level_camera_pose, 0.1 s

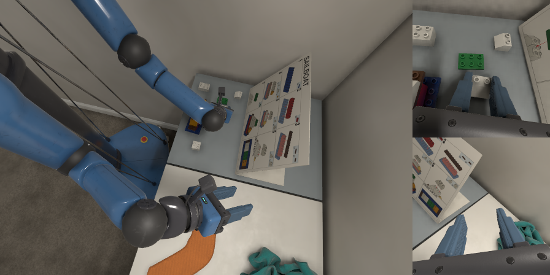R 100 485 51, 84 50 22, 48 -48 -74, 50. L 112 727 463, 28 69 66, 92 0 -39, 31. Base. Camera 1512, 4 91 40, 100 -5 0
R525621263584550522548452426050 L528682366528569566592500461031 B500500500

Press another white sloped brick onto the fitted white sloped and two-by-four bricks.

L528676366523572566595498469000
